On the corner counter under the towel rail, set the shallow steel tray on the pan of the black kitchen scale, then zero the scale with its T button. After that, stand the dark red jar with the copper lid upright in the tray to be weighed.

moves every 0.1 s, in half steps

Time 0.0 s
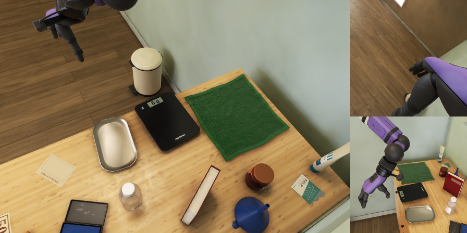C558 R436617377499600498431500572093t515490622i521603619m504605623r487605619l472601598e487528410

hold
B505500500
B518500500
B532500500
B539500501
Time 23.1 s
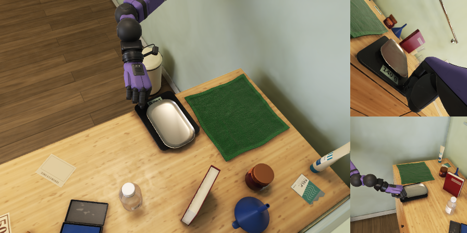C558 R484662361492591458539464415000t522545580i518550619m506536587r491531578l480532571e506620475

R502456501
R501436498
R499430498
R498438499
R499454502
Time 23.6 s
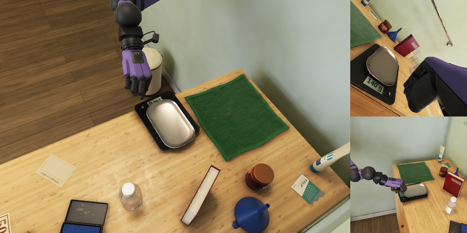C558 R484648361492591459539465415000t522545580i518550619m506536587r491531578l480532571e504620473

R499472502
R500488500
hold
hold
hold
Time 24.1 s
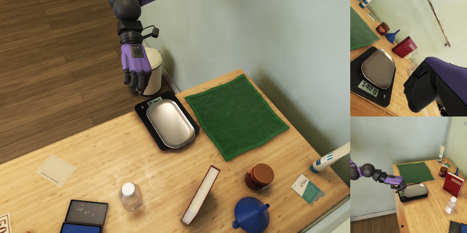C558 R484644361492591459539465415000t522545580i518550619m506536587r491531578l480532571e503620472

Rt499500504i499505501m500501502
Rt498494521i499521504m499507515r499503511l500501503
Rt495471538i500536503m498532532r497518532l498507518
Rt495455536i502542499m497554533r496550542l493534533
Rt496454521i504528498m499557520r497565530l491557527
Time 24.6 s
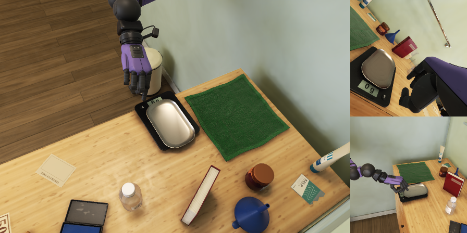C558 R484644361492591459540465415038t517522617i517585623m504565618r488549610l477540591e503620472

Rt498469505i504519496m500534506r499553510l494559509
Rt499485499m501519499r501529498l498536497
Rt499494499m500508499r500512497l500517494
Rl501507497
R513498491499496502500
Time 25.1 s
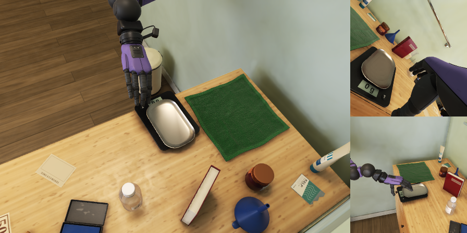C558 R484644361492591459540465415093t515490622i521603619m504604623r487605620l471600599e503620472

R528496481501494502500
R552494463501488504500
R574494450502484507500
R589494440503480511500
R595492435503480511500
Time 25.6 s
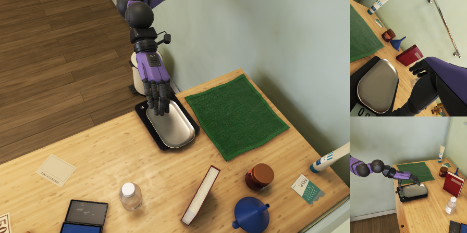C558 R498643352492591459551469420093t515490622i521603619m504605623r487605620l472602598e502619467

R597492434501480511500
R597494436502478509500
R597496436504478509500
R595496433503478511500
R599496434501478511500
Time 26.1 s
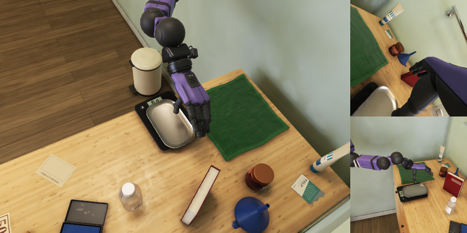C558 R523642335490591460568477430093t515490622i521603619m504605623r487605620l472602598e503616450

R599498436501478511500
R595498435502480509500
R595500433504480509500
R597500436503478511500
R597500436503478511500
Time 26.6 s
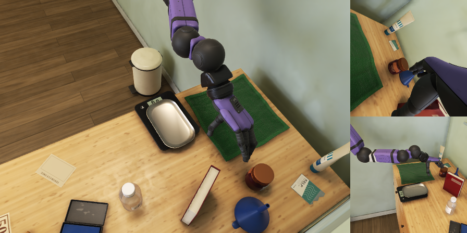C558 R548642319489591461581485444093t515490622i521603619m504605623r487605620l472602598e511607430

R592502438502480509500
R585502441502482509500
R569502455502484507500
R548500468501488504500
R523504484
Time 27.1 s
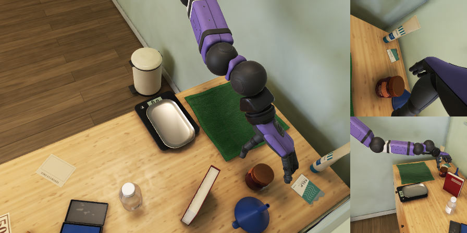C558 R568642306489591461590493457093t515490622i521603619m504605623r487605620l472602598e521592412

hold
hold
hold
R501510496
R500526492
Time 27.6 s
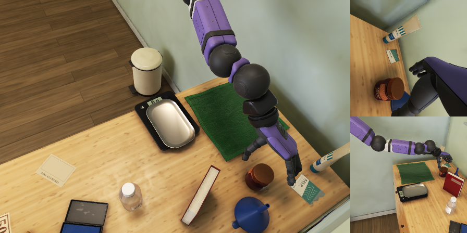C558 R569643305489591461590493457093t515490622i521603619m504605623r487605620l472602598e522591411

R500544492
R500558494
R501558496
R501548498t500505500i500496501m500496500r500496500l500497502
R500536500t500513500i500489503m500488500r500488500l500492504
